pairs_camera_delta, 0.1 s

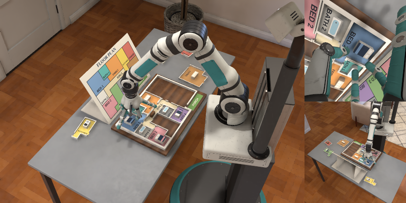R -97 62 1848, 3 64 76, -58 -61 54, 50, tips 0 -33 146, 109 -36 132, 19 27 147, -20 26 146, -112 -37 130. Base. Camera 1505, 0 -67 -75

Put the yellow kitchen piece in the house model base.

position x=-55 y=+17 z=-15 rotation rx=-0.5 ry=+8.3 rz=+10.7 grip=+1 thumb thumb_x=+0 thumb_y=+0 thumb_z=+0 index index_x=+4 index_y=-1 index_z=-3 middle middle_x=+0 middle_y=+0 middle_z=+0 ring ring_x=+0 ring_y=+0 ring_z=+0 little little_x=-1 little_y=+0 little_z=+0 | base forward=+0 left=+0 turn_left=+0.0
